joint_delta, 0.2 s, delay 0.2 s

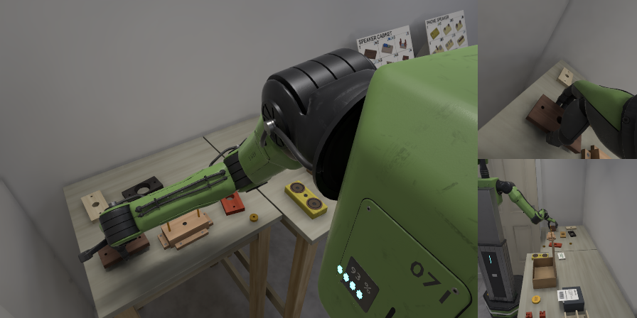R joints -10 40 97 -80 84, 378 -494 33, 0 -4 -100, 25 -97 4, 54, tips 14 13 124, 21 82 125, 4 82 125, -13 82 122. Torso joints 840. Base. Camera 263 55 686, -30 -72 -62, -92 40 -2

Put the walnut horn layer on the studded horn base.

R497502497505503485t500527495i499485498m500492499r500496499 T548 B500500500
